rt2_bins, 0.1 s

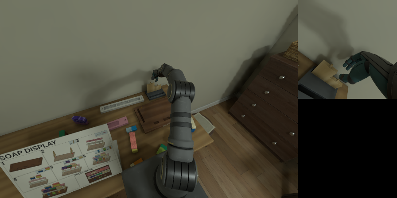R 670 -226 135, 15 -1 -99, 98 -12 15, 21, tips 13 23 104, 20 56 106, 6 57 106. Base. Camera 12 126 735, 61 -28 -74, -41 -91 0

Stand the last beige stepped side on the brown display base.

0 130 129 125 128 128 132 189 128 128 128 128 128 128 128 128 128 128 128 128
